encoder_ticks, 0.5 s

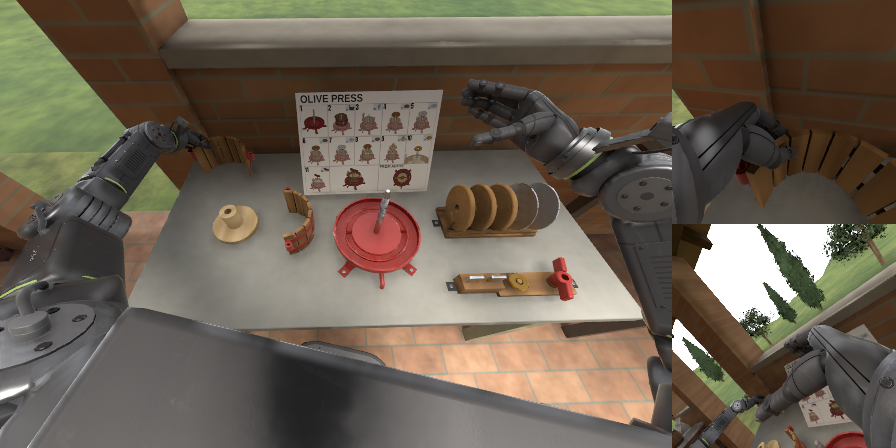R joints 27 53 -11 129 95 -33 63, 455 -113 413, -6 100 -5, 98 7 18, 81, tips 13 -10 103, 18 89 104, 3 90 105, -11 90 102, -24 88 86. L joints 52 56 -46 45 84 -34 31, 652 556 110, 44 -43 -79, -70 -71 -1, 2, tips 13 -32 104, 18 -47 106, 3 -46 104, -11 -41 102, -23 -42 92. Torso joints 687. Base. Camera 123 16 585, 54 11 -83, 20 -98 0
2356,2650,1922,3510,3127,1676,2763,81,13,-10,103,18,89,104,3,90,105,-11,90,102,-24,88,86,2637,2688,1529,2563,3006,1666,2401,2,13,-32,104,18,-47,106,3,-46,104,-11,-41,102,-23,-42,92,687,0,0,2048

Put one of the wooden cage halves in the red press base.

2357,2650,1923,3510,3128,1676,2764,81,13,-10,103,18,89,104,3,90,105,-11,90,102,-24,88,86,2649,2710,1527,2598,2989,1643,2437,0,18,-67,83,16,-25,95,4,-36,99,-10,-36,100,-23,-42,92,687,0,0,2048
